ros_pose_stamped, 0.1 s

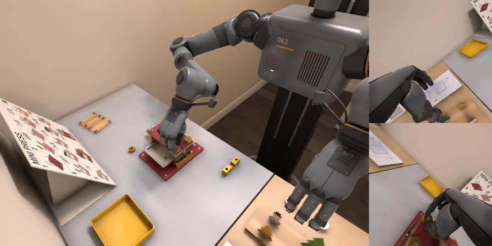R 542 -162 114, 1 -1 -100, 99 13 0, 6, tips 13 30 123, 25 62 124, 6 44 68, -13 40 60. L 535 217 256, 0 -1 -100, -100 0 0, 58, tips 17 -10 124, 27 -84 125, 6 -84 124, -16 -85 121. Base. Camera 848 212 666, -50 -53 -68, -71 71 -3
right_pose: {position: {x: 0.5424, y: -0.1624, z: 0.1137}, orientation: {x: 0.660, y: 0.751, z: -0.001, w: 0.005}}
right_gripper: {position: 0.0064}
right_thumb: {thumb_x: 0.0128, thumb_y: 0.0300, thumb_z: 0.1227}
right_index: {index_x: 0.0249, index_y: 0.0619, index_z: 0.1240}
right_middle: {middle_x: 0.0056, middle_y: 0.0438, middle_z: 0.0682}
right_ring: {ring_x: -0.0133, ring_y: 0.0403, ring_z: 0.0598}
left_pose: {position: {x: 0.5351, y: 0.2171, z: 0.2555}, orientation: {x: 0.707, y: -0.707, z: 0.004, w: 0.002}}
left_gripper: {position: 0.0577}
left_thumb: {thumb_x: 0.0170, thumb_y: -0.0096, thumb_z: 0.1238}
left_index: {index_x: 0.0269, index_y: -0.0836, index_z: 0.1249}
left_middle: {middle_x: 0.0056, middle_y: -0.0840, middle_z: 0.1243}
left_ring: {ring_x: -0.0160, ring_y: -0.0845, ring_z: 0.1211}
base: {forward: 0.0000, left: 0.0000, turn_left: 0.000}

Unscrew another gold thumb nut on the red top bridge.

right_pose: {position: {x: 0.5444, y: -0.1629, z: 0.1137}, orientation: {x: 0.551, y: 0.835, z: 0.000, w: 0.005}}
right_gripper: {position: 0.0000}
right_thumb: {thumb_x: 0.0221, thumb_y: 0.0600, thumb_z: 0.1106}
right_index: {index_x: 0.0229, index_y: 0.0337, index_z: 0.1103}
right_middle: {middle_x: 0.0056, middle_y: 0.0437, middle_z: 0.0656}
right_ring: {ring_x: -0.0132, ring_y: 0.0413, ring_z: 0.0572}
left_pose: {position: {x: 0.5355, y: 0.2169, z: 0.2553}, orientation: {x: 0.707, y: -0.707, z: 0.003, w: 0.002}}
left_gripper: {position: 0.0578}
left_thumb: {thumb_x: 0.0171, thumb_y: -0.0092, thumb_z: 0.1238}
left_index: {index_x: 0.0267, index_y: -0.0838, index_z: 0.1249}
left_middle: {middle_x: 0.0056, middle_y: -0.0835, middle_z: 0.1246}
left_ring: {ring_x: -0.0163, ring_y: -0.0843, ring_z: 0.1211}
base: {forward: 0.0000, left: 0.0000, turn_left: -0.001}
